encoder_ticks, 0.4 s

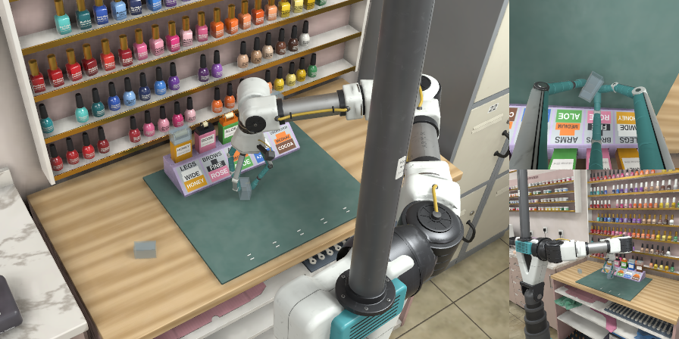R joints 100 49 -104 105 91 -76 -7, 610 -222 35, 3 7 -100, 45 89 7, 18, tips 0 -23 198, 4 11 194, -4 11 194. Torso joints 291. Base. Camera -329 477 1192, 58 -45 -68, -59 -81 4
3181,2604,869,3248,3080,1189,1968,18,0,-23,198,4,11,194,-4,11,194,291,0,0,2048

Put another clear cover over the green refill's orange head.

3206,2607,887,3244,3105,1157,1999,34,0,15,182,-23,-14,176,24,-14,176,291,0,0,2048
